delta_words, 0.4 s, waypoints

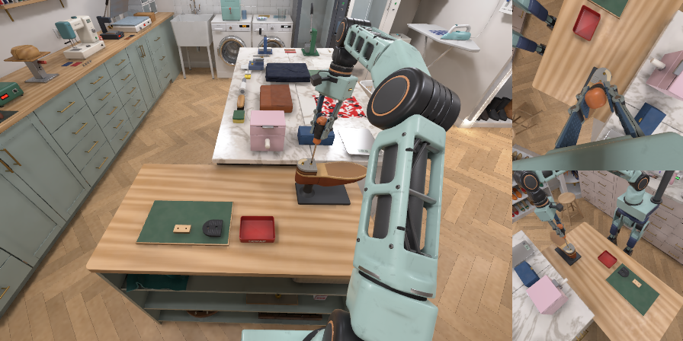R 214 427 637, -13 99 -10, -67 -1 75, 31. Base. Camera 765, 0 69 72, 100 0 0

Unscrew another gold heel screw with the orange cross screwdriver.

R right 2 up 8 near 2 cw 22 tipleft 1 close 31 B501501500
